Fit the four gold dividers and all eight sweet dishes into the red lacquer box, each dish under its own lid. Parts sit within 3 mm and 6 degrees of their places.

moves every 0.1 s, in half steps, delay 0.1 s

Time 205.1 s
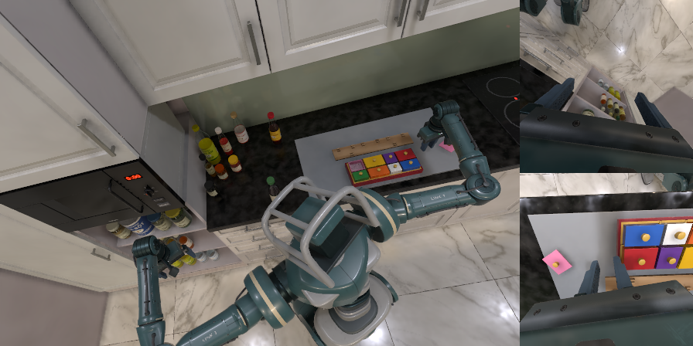C555 R630757425498600500403498475025e628715352 L377733311500600500417500444110e396693240

R614518551502556498500
R599528545502548498500
R567536528500530498500
R530538515
R510524506
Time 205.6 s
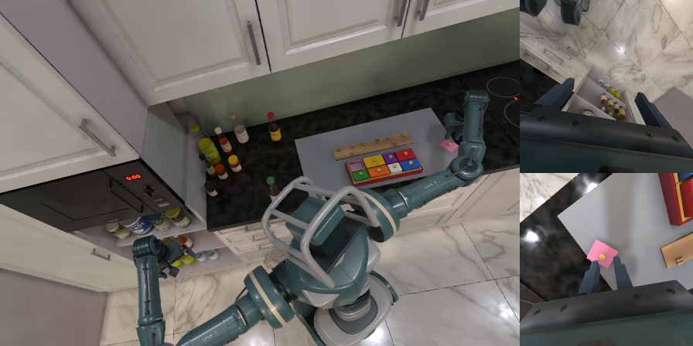C555 R657763436498600500402498519025e624716369 L377733311500600500417500444110e396693240

R502510504502500498500
hold
hold
R500500500
hold
hold
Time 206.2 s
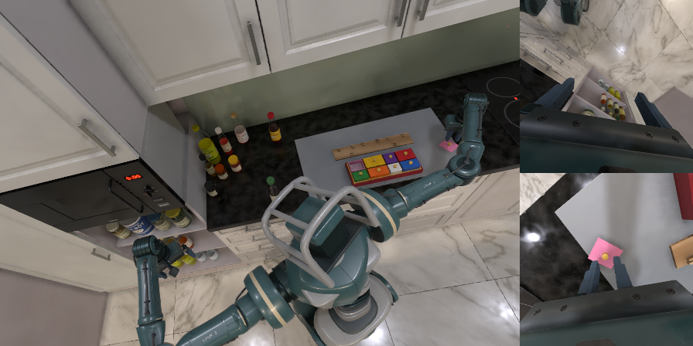C555 R658766437499600500402499520025e624716370 L377733311500600500417500444110e396693240

R502522500
R504542500
R502544500
R500534500500500500474
R500518500
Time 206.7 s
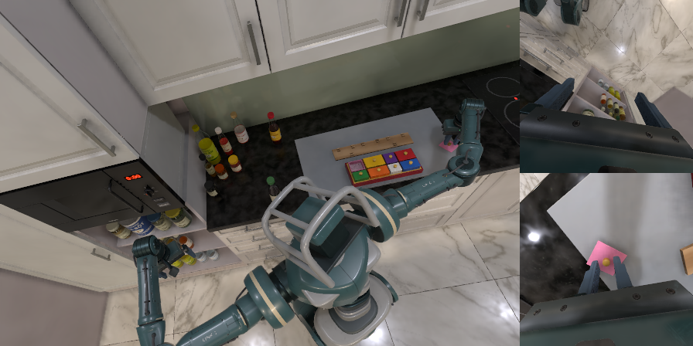C555 R659774437499600500402499520025e624718370 L377733311500600500417500444110e396693240

R500506500
hold
hold
hold
R500496500
R498476500
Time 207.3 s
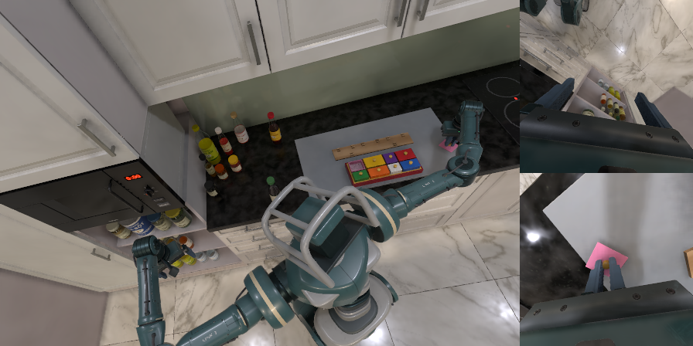C555 R659775437499600500402499520011e624718370 L377733311500600500417500444110e396693240

R492452498500496500500
R466432491500486500500
R436424486500478500500
R405440481500470500500e513492454
R387464479498464500500e511500458
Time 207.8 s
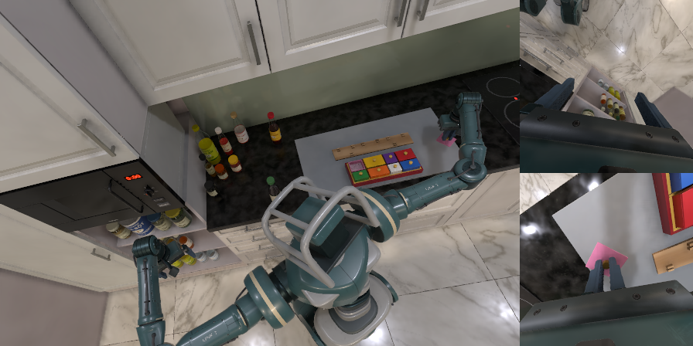C555 R649760435500600501400500508011e626715365 L377733311500600500417500444110e396693240

R377484478498462500500e509504464
R373494476500462502500
R373500474500462502500
R373502476498462502500
R373502476498460502500
